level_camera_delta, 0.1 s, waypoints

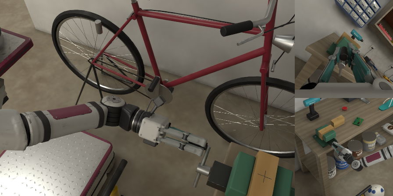R 125 614 330, 92 1 -40, -30 -65 -70, 19. Camera 1589, 0 79 61, 100 0 0

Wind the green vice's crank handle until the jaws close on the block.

R492494486499502499481
